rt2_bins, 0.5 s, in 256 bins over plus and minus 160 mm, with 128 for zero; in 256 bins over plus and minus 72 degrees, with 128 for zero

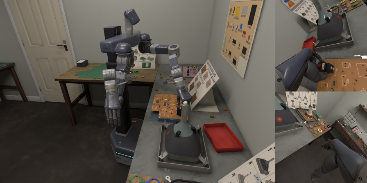R 201 -601 915, 0 0 -100, 50 -86 0, 96, tips 15 -12 123, 21 106 124, 4 106 125, -13 107 122, -28 104 102. L 500 -274 826, -2 -2 -100, -65 76 0, 29, tips 14 -16 124, 16 -77 126, 7 -44 63, -10 -43 56, -22 -42 51. Base. Camera 600 -1222 1443, -35 82 -46, 93 37 -6

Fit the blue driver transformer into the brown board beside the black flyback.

0 128 128 128 128 128 128 0 128 128 128 128 128 128 128 128 128 128 128 128 128 128 128 128 129 128 128 128 128 166 129 127 128 128 129 128 128 128 134 128 129 132 128 129 133 128 128 128
